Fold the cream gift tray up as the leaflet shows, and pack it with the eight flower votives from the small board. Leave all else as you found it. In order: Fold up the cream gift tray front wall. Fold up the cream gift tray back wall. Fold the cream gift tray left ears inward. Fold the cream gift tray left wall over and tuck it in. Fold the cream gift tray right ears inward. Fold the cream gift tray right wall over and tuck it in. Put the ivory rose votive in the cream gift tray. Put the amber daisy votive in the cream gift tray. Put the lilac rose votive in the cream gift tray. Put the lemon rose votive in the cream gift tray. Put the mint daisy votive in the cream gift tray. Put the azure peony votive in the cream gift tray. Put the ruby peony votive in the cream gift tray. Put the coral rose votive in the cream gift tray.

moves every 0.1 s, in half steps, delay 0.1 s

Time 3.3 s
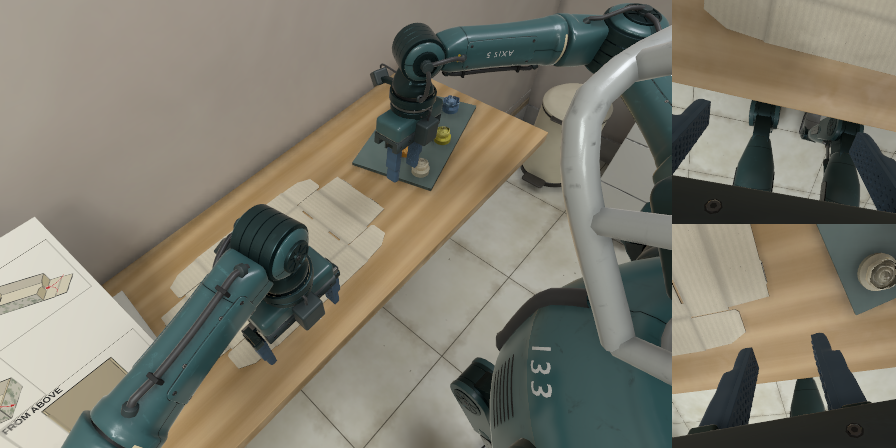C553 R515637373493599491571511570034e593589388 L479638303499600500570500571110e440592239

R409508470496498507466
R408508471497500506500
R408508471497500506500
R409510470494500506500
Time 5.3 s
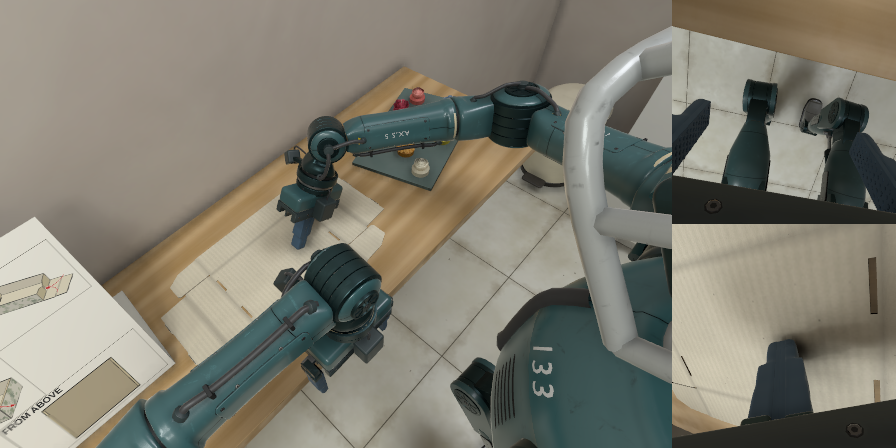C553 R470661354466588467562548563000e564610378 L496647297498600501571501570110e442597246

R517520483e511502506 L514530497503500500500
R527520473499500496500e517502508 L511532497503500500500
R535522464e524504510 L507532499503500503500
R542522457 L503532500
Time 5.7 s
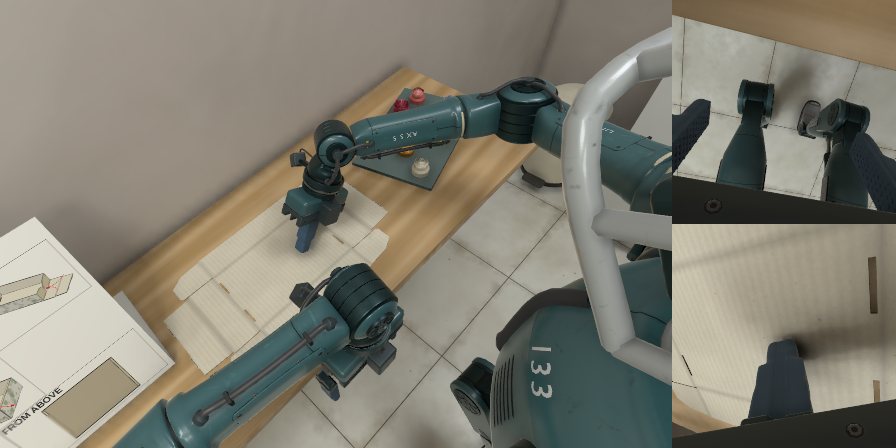C553 R473661351464587467562548562000e568609380 L499654297497600503571500571110e442601248

R549524450 L499536501504500504500
R553524446 L496540504506500506500
R559524440 L493544507507500507500
R557524441 L490544510509500508500
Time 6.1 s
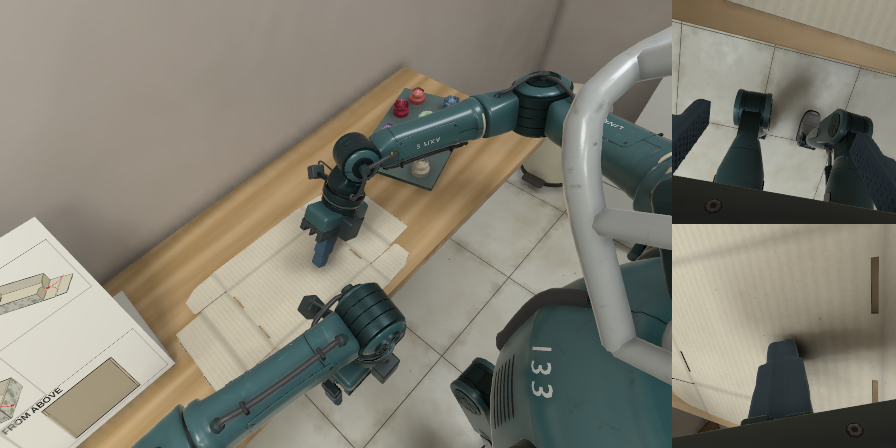C553 R483661341464587468562548562000e574609383 L498663297493599507571500571110e443605248

R541524459 L494528506
hold
L499500501
hold
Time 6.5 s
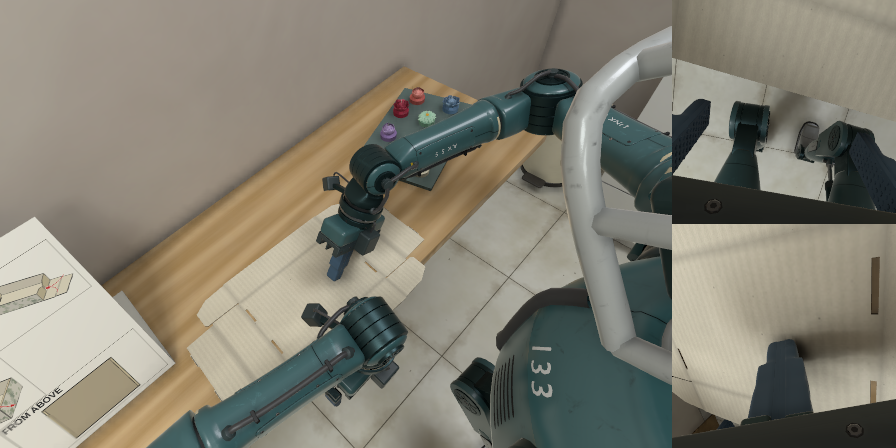C553 R487661337464587467562548562000e576609383 L498666298491599509571500571110e443607247

L499500501501500501500
hold
L490500502500504500500
L473498505501510501500e493484479
L463496512504510504500
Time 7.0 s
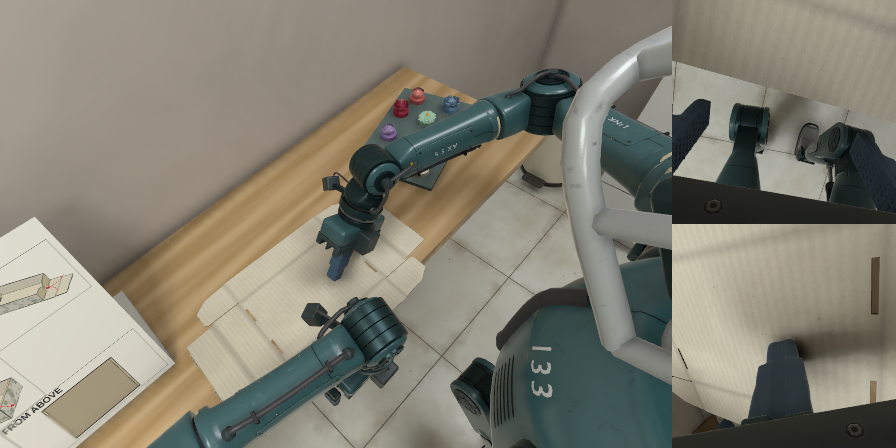C553 R487661337464587467562548562000e576610383 L496666298490599510572500569110e442606245

L469496520506504506500
L480486520506500506500
L489470514504500504500
L486456517
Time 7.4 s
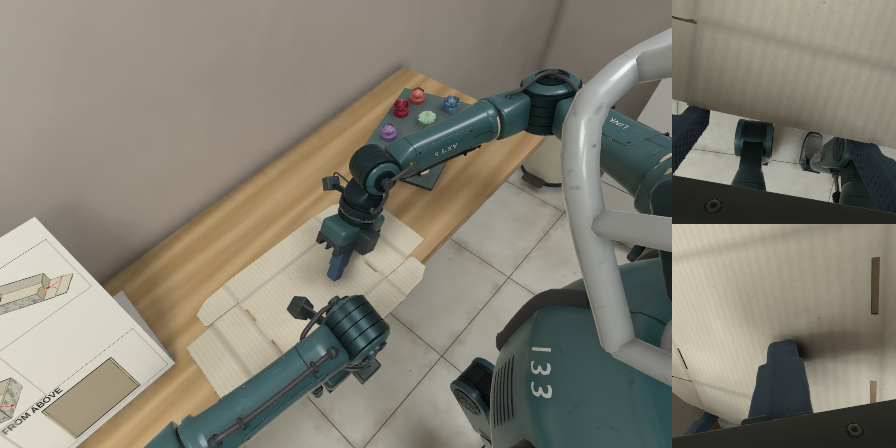C553 R487661337464588467562548562000e576610383 L491664301487598514575500566110e442603244

L482454521
L475462526499498499460
L466474529491498492460
L459484527487498487460
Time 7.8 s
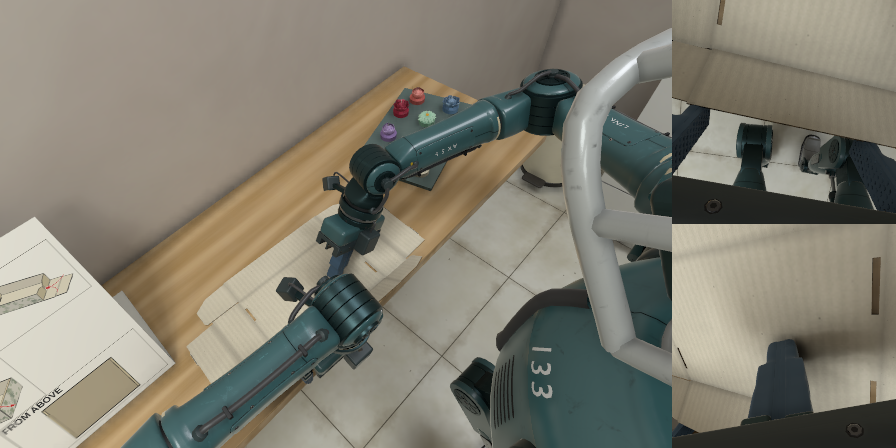C553 R487661337464587467562548562000e576610383 L487655305488598513575500566105e441599244

L454492525486498486464
L454500522486498489500
L458508520489498492500
L466514517491498494500e501500507
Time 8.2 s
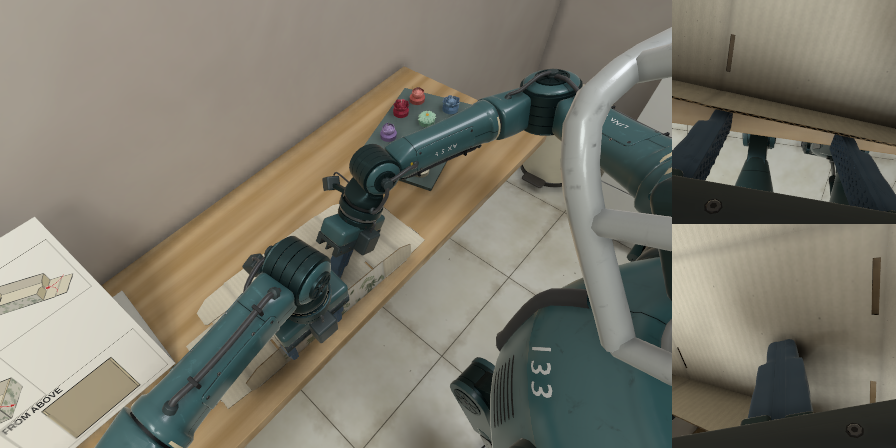C553 R487661337464588467562548562000e576610383 L478654310498600502575500566068e441599244

L478516512e500498503
L489498506
L499468499
L493450507
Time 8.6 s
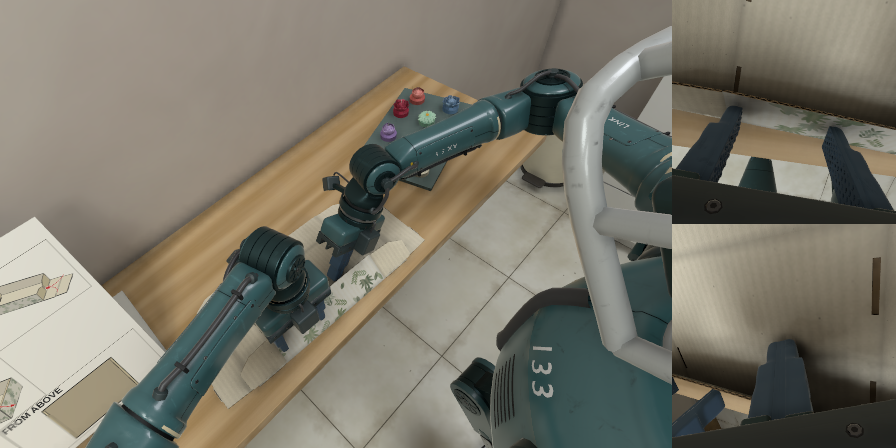C553 R487661337464588467562548562000e576609383 L474654311500600499575500566064e441597244

L478454526
L460474544499500499500
L447496557497500497500
R510502490497504492500 L440508564496500496500
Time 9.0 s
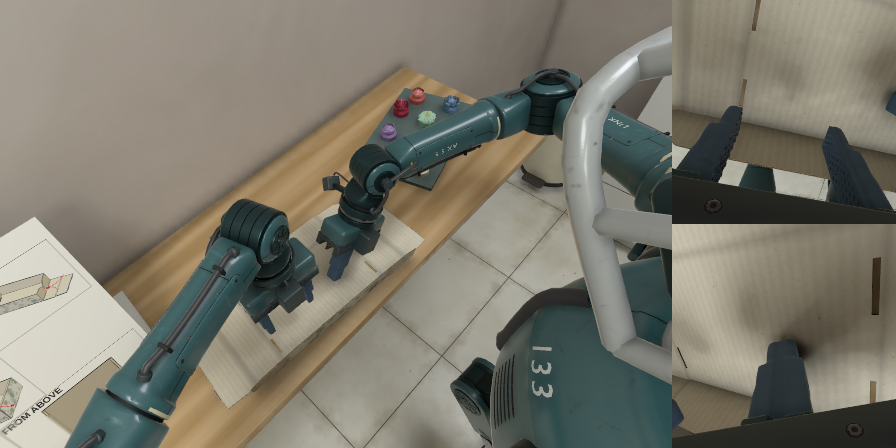C553 R487661337464588467562548562000e576609383 L468646318501600499575500566064e442595250

R513468487493514490500 L440514564493500493500
R511440491489530486540 L447518557493500493540
R516430498487544482540 L458518549491500494540
R520442500486554478540 L468520544491500494540e526502556
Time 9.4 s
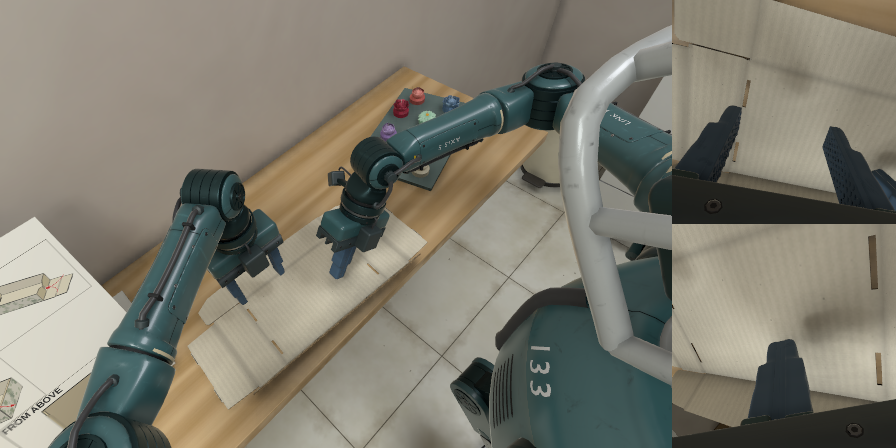C553 R489653335466588468575546548002e577604384 L456650331506600493575500566075e447597262

R523458497484562476540 L476520541493500493500e527500552
R524474490481572476540 L482518536494500494500
R527490478477580478536e509484503 L489516526496500496500
R528500469473586479500e513494504 L497512517
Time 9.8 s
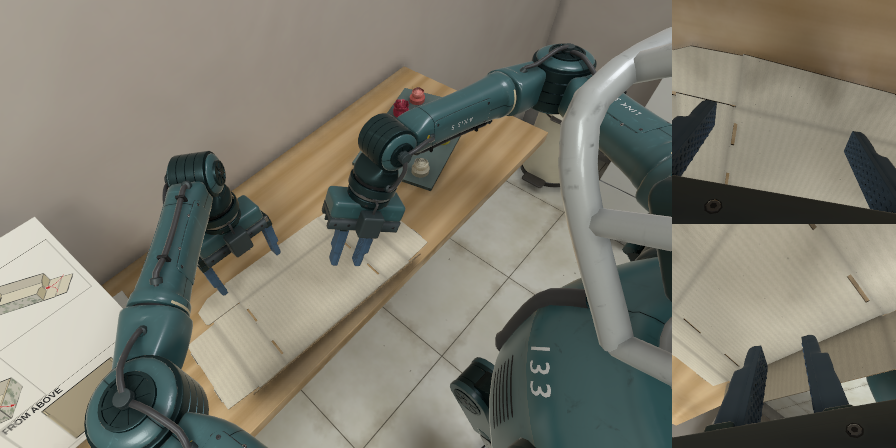C553 R495644334468591473594533499038e578599385 L451654339511599488575500566110e453597272

R532506461469590481500e510502501 L503508508
R531508463472582483500e507500501 L504506504
R524508473480564489500e503500500 L506504503
R514518483491542497500e504512501 L506504503
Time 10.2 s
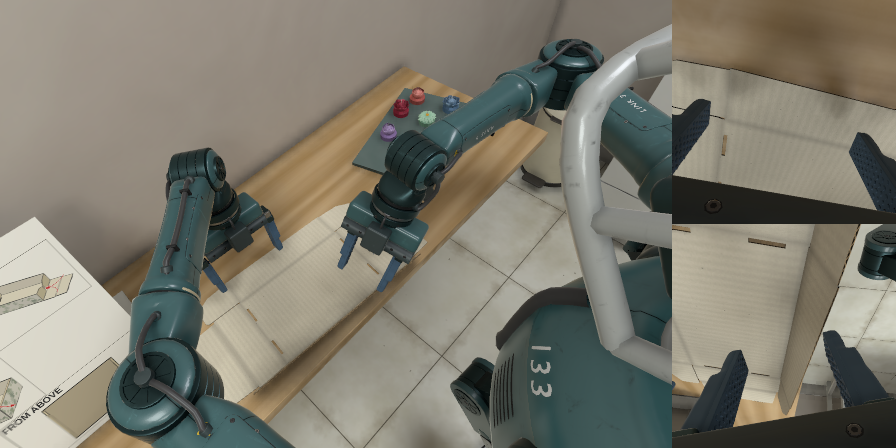C553 R501645326464590476578515439060e580599386 L451655341512598487575500566110e454598274

R506536494501524504500e501518499 L506504503
R499546501507512507500e503524500 L506504503
R497548503507506507500 L506502503
R497538503506504506460 L506502503
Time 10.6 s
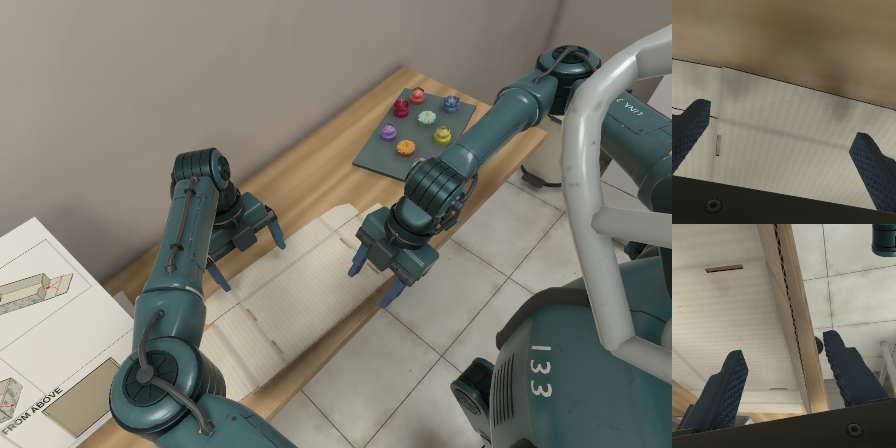C553 R502653325458589484566518427060e581604385 L453656342511599487575500566110e454598274

R494516506503502503460 L506502503
R493502507501500501460 L504502501
R496500507500500500460 L504504501
R497500506500500500462
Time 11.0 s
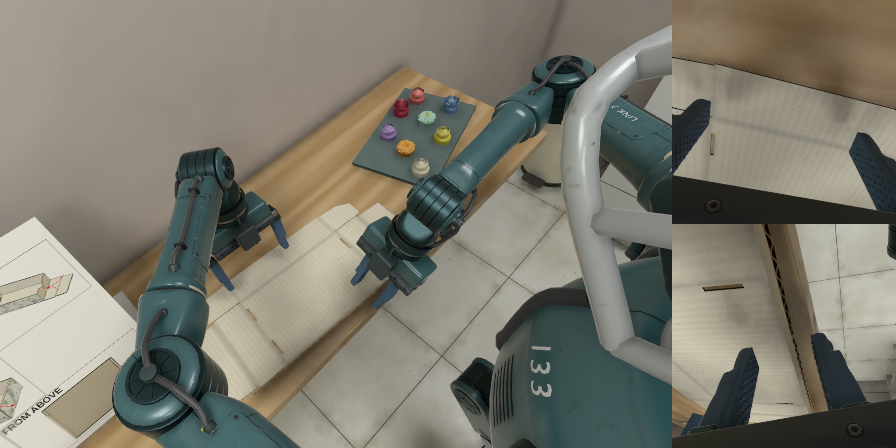C553 R501657326456589486564521426034e581605385 L454656342511599487575500566110e454598275

L501506501
L500510500
L500518500
L500528500
